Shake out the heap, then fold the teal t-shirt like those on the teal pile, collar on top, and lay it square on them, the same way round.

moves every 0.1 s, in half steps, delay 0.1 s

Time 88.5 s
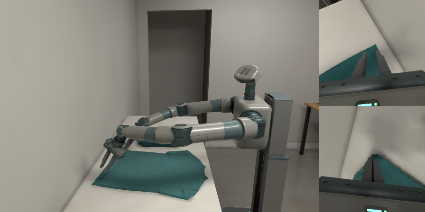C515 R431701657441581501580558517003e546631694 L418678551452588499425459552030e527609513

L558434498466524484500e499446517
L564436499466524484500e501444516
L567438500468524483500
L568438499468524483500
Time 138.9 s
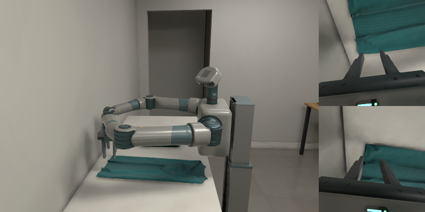C515 R417684628504600497599496486055e484612680 L419677579497600502599503484053e460607502

R486520500498502494500 L439550516502500484500
R489514498 L455540512502500489503
L474524507501500494500
R501500497500500500500
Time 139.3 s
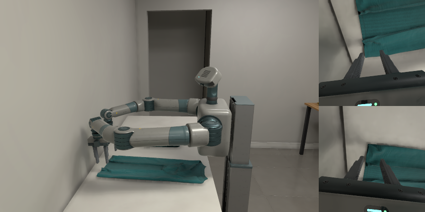C515 R414688628507600496599492485055e482615675 L408687582507600502599493484056e458614514

L498500501
hold
hold
hold
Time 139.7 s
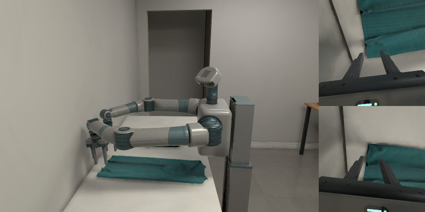C515 R413688628507600496599492485055e482615675 L406688582508600502598492484056e458615517

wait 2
R503498501
hold
R502498503 L503498501
hold
L504496502
hold
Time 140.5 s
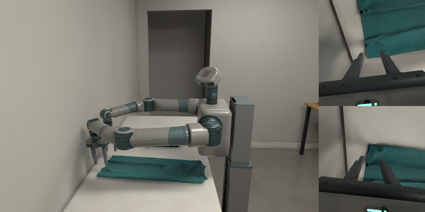C515 R413688628507600496599492485055e482615675 L406688582508600502598492484056e458615517

hold
hold
L502498499
R502502499 L500502500500500500497
R502510499 L497510499
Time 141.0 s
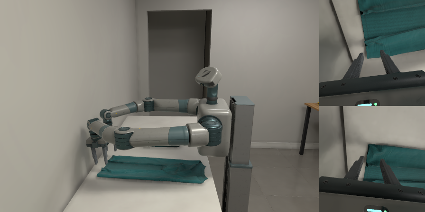C515 R413688628507600496599492485055e482615675 L406688583508600502598492484056e458615517

R499520498500500500496 L496520500
R497530499 L493530500
R497538499501500502495 L491536501498500501495e502518522
R497542499 L491540501e502522525
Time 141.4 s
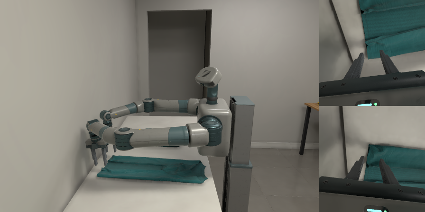C515 R413691628507600496599492485051e482617674 L405691583508600502598492484053e458617518

R499542498 L494540502499500503500e502520518
R500542500 L498542501
R503542501 L500544500
R503542501 L502542499
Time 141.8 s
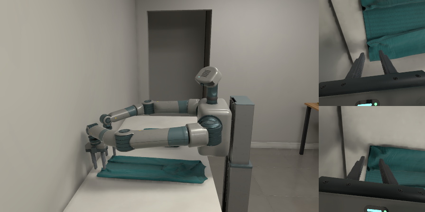C515 R412698628507600496599493485048e482621673 L404697583508600502598493484048e458620520

R502536499501500502497 L502538499
R502530499 L502530499
R502520499 L502520499
hold
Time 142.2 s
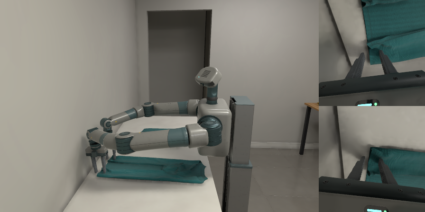C515 R412704628506600496599493485045e482624672 L404704583508600502599493484048e458624521

hold
hold
hold
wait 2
R506500498500500500494 L506498498500500500492
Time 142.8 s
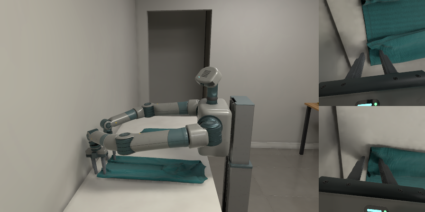C515 R412706628506600497599493485045e482625672 L404706583507600502599493484048e458625521

R509500499500500500488 L509498499500500500485
R510500501 L511498498
R510500501500500500490 L511498498500500500492
R512500500500500500490 L511498498
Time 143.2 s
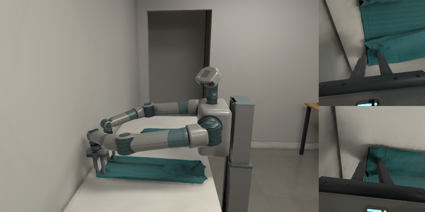C515 R413706628506600497599493485033e482625672 L404706583507600502599493484033e458625521

R512500500500500500495 L511500498500500500493
R512500500 L512500500
R512500500500500500492 L512500500500500500494
R512500500 L512498500
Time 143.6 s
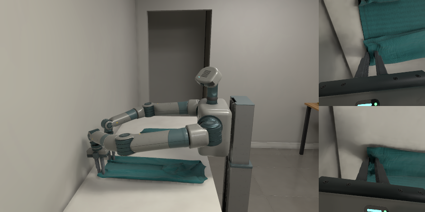C515 R414706628507600497599493485019e482625674 L406706582507600502599493484018e458625519

R512500500500500500496 L511498498500500500495
R511500498 L511498498
R511502498 L511500498
R511502498500500500495 L511500498
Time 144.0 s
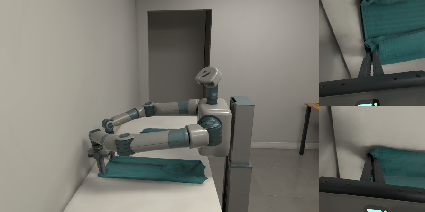C515 R415706628506600496599493485006e483625675 L407705582507600502599493484007e458625518

R512502500 L511500498
hold
hold
hold
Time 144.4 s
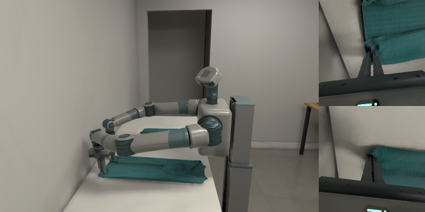C515 R416706627506600496599493485004e483625676 L408706582507600502599493484007e458625517

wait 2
R507488500 L506486498
R512474500 L511472498
R518456498 L517454496
R525442498501500502500 L524442496499500503500e498462482
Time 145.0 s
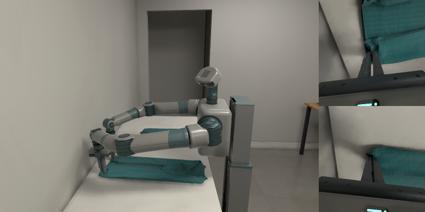C515 R417704627506600497599493485004e483624677 L409704582507600502599493484007e458624516

R531436497499500503500 L530436495e499460477
R536434496500500504500 L536436493500500504500
R540438496 L542438495500500504500
R543440493500500504500 L543440493500500504500
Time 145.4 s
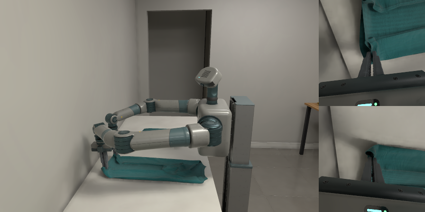C515 R422694627504600497599495485004e485619682 L414694581505600502599495484007e458618511

R548442493 L548442493500500504500
R554444491500500504500 L552442492500500504500
R559446493500500504500 L558446491500500504500
R563450490500500504500e515468531 L563450490
